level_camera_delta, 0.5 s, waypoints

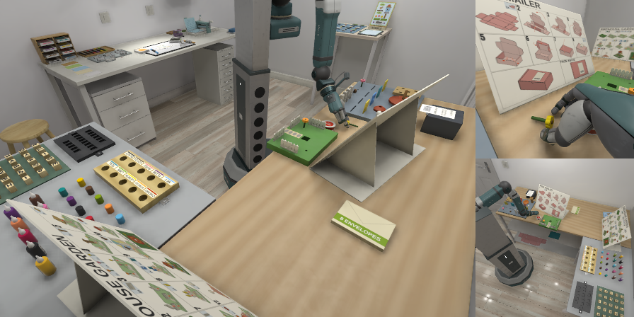R 445 539 919, 58 78 -21, -33 -1 -94, 21, tips 15 22 124, 15 72 125, 6 44 74. Base. Camera 1357, -1 62 79, 100 2 0

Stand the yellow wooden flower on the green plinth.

R499500500500500500493t500505500i500496500m500500500 B500500500
